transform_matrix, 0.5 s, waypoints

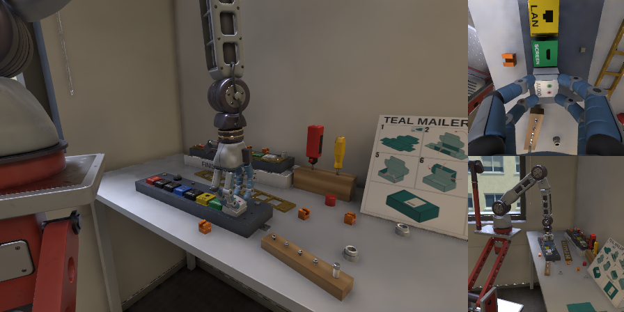R 265 -407 74, 1 -6 -100, 48 -87 6, 33, tips 19 -23 145, 18 26 146, -18 22 145, -18 -21 145. Camera -221 -188 324, 88 -39 -25, -41 -91 -1
matrix: 0.877 0.481 0.008 0.265 0.480 -0.875 -0.065 -0.407 -0.024 0.061 -0.998 0.074; gripper: 0.033; thumb: 0.019 -0.023 0.145; index: 0.018 0.026 0.146; middle: -0.018 0.022 0.145; ring: -0.018 -0.021 0.145

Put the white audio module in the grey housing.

matrix: 0.877 0.480 0.008 0.269 0.480 -0.875 -0.066 -0.407 -0.025 0.062 -0.998 0.078; gripper: 0.018; thumb: 0.019 0.003 0.133; index: 0.018 -0.015 0.125; middle: -0.018 -0.013 0.127; ring: -0.018 0.013 0.127
